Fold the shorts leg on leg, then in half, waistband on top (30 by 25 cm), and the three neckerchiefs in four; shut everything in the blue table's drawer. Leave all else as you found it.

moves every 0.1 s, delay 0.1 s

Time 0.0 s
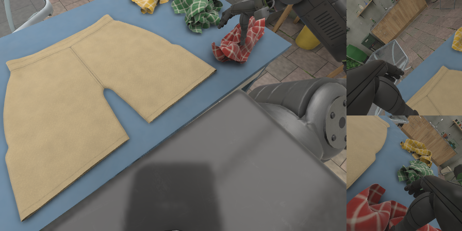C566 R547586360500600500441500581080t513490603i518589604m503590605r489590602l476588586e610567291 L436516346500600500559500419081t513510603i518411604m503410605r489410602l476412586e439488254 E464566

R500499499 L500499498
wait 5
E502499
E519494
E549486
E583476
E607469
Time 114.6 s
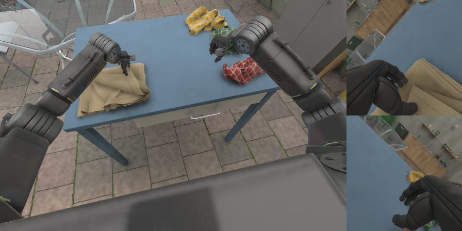C561 R541601373495598517473483595026t512520604i518559605m503559605r489559602l477561591e600586293 L449624379500600498505498400040t512487604i518435605m503434606r490434602l477432591e417585288 E488560

L500516499
hold
hold
L499500498
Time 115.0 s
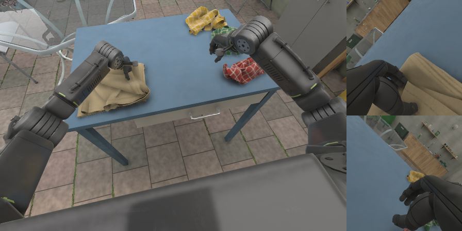C561 R541601373495598517473483595026t512520604i518559605m503559605r489559602l477561591e600586293 L449630379500600498505498400040t512487604i518435605m503434605r490434602l477432591e418586287 E488560

hold
hold
L499500498t500494500i500505500m500505500r500505500l500506500
L500500497
L500500496i500505500m500505500r500505500l500506500
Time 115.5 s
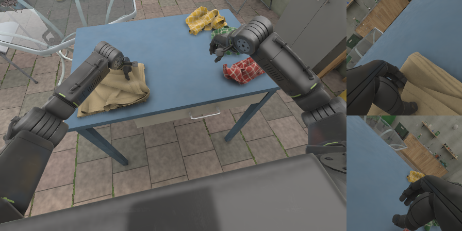C561 R541601373495598517473483595026t512520604i518559605m503559605r489559602l477561591e600586294 L449630378500600498505498400033t512483604i518438605m503438606r490437602l477437592e418586287 E488560

L500500496t500495500i500505500m500506500r500505500l500505500
L499500496m500506500r500505500l500505500
L499500496t500496500i500505500m500506500r500505500l500505500
L500499496t500495500i500505500m500506500r500505500l500505500
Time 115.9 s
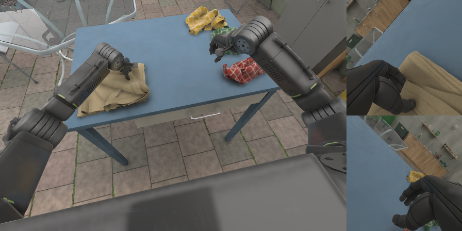C561 R541601373495598517473483595026t512520604i518559605m503559605r489559602l477561591e600586294 L449630377500600498505498400023t512480605i518443605m503444606r490443602l477443592e417587287 E488560

L500499496t500495500i500505500m500506500r500505500l500505500
Lt500495500i500505500m500506500r500505500l500505500
L500500496t500494500i500505500m500506500r500505500l500505500
L500500496t500494500i500506500m500506500r500505500l500505500
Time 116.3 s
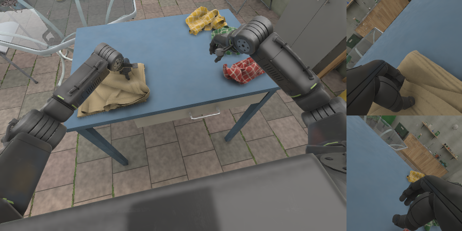C561 R541601373495598517473483595026t512520604i518559605m503559605r489559602l477561591e600586294 L449630377500600498505498400012t512475605i518449606m503452606r490450602l476449592e416587286 E488560

L500500496t500494500i500506500m500506500r500506500l500505500
L500500496t500493499i500506499m500506499r500506500l500505500
L500500496t500493499i500506499m500507499r500506500l501505500
L500500496t500493499i500506499r500506500l501505500
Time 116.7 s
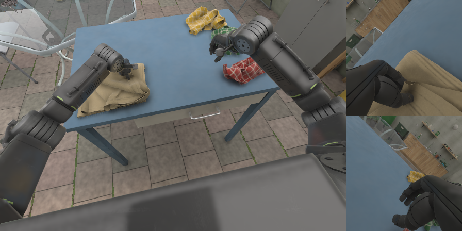C561 R541601373495598517473483595026t512520604i518559605m503559605r489559602l477561591e600586294 L449630376500600498505498400001t512470605i518455605m503458606r489457603l476456592e416588285 E488560

L499500496t500495499r500505500l500504500
Lt500497499i500506499l500503500
Lt500494498i500502499
Lt502477491i499510496m501507496
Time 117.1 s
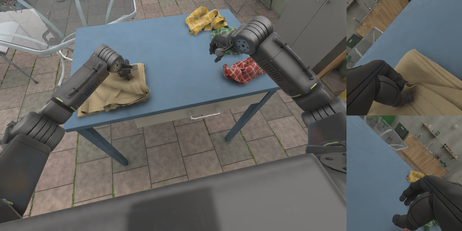C561 R541601373495598517473483595026t512520604i518559605m503559605r489559602l477561591e600586294 L449630375500600498505498400000t512471606i518458605m503459606r489462603l477460592e415588285 E488560

Lt505462480i498517491m502511493
Lt508453469i497522487m502515491
hold
Li497524486
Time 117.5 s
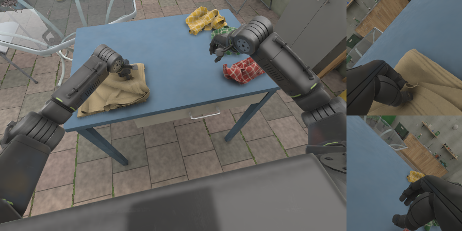C561 R541601373495598517473483595026t512520604i518559605m503559605r489559602l477561591e600586294 L449630375500600498505498400000t513467605i518457606m503459606r489462603l477460592e415588285 E488560

Lt507457470
L500497498501500500500i497525486
L499493496502501500500e493497498
L498487493504501500500
L498482491505501500500
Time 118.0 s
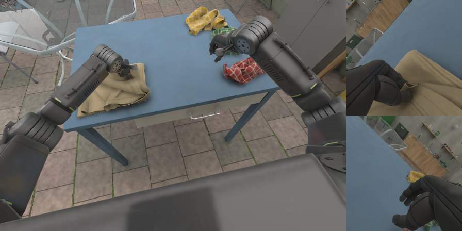C561 R541601373495598517473483595026t512520604i518559605m503559605r489559602l477561591e600586293 L449628374500600500504500400000t513467605i518456606m503460606r489462603l477460592e413587284 E488560

L497480490505501501500
L498479490505502500500
L497480491505502500500
L498482491504502500500
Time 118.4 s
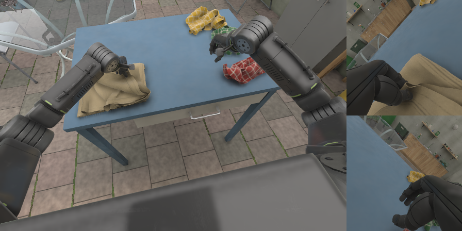C561 R541600373495598517473483595026t512520604i518559605m503559605r489559602l477561591e600586294 L449621371500600506503506400000t513467605i518456606m503460606r489462603l477460592e409587282 E488560

L498486493503501500500
hold
L499496498
hold
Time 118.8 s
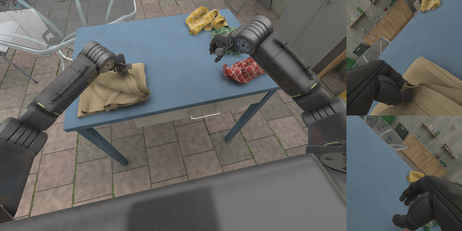C561 R541601373495598517473483595026t512520604i518559605m503559605r489559602l477561591e600586294 L448618370500600508502508400000t513467605i518456606m503460606r489462603l477460592e407587280 E488560

hold
L498494496502503500500
L497488492504505500500
L495482487505508499500
L494480484506510499500
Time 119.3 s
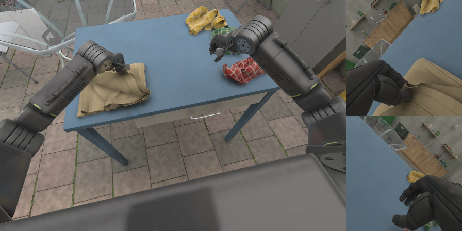C561 R541601373495598517473483595026t512520604i518559605m503559605r489559602l477561591e600586294 L447615368500599512497512401000t513467605i518456606m503460606r489462603l477460592e404586278 E488560

L493479481507512499500
L492481480508513499500
L492485478508514499500
L491490476508516498500
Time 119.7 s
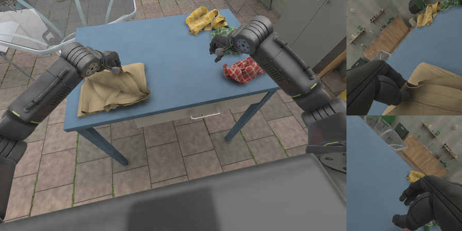C561 R541601373495598517473483595026t512520604i518559605m503559605r489559602l477561591e600586294 L445609363504598520483520404000t513466605i518456606m503460606r489462603l477460592e396585271 E488560

L489496473508517498500
L488501471508519497500
L488505469507520497500
L488508469507520497500
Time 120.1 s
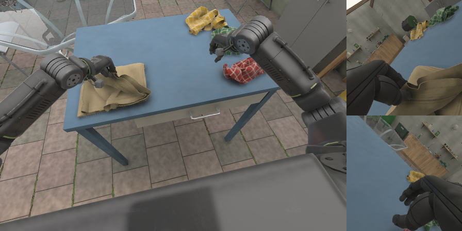C561 R541600373495598517473483595026t512520604i518559605m503559605r489559602l477561591e600586294 L442608354511596527465530411000t513466605i518455606m503460606r489462603l477460592e387583260 E488560

L489510471506519497500
L490512473506518496500i497527485e482485472
L491516477505516497500
L492520480503514497500
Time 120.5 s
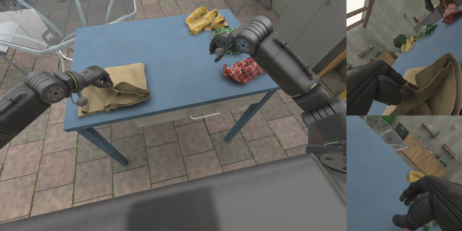C561 R541601374495598517473483595026t512520604i518559605m503559605r489559602l477561591e600586294 L439612345521593531448537423000t513465604i518455606m503460606r489462603l477460592e380579250 E488560

L493524483502512498500
L495526486502510498500
L496525488502509499500
L498523490501508499500
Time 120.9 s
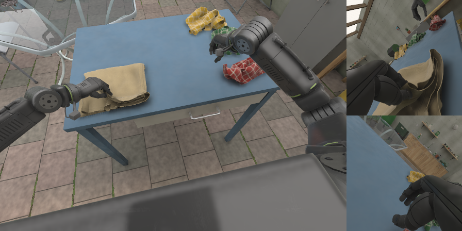C561 R541601374495598517473483595026t512520604i518559605m503559605r489559602l477561591e600586294 L437621340527592530440540431000t513465604i518455606m503460606r489462603l477460592e379580246 E488560

L499515493
hold
hold
L500500499
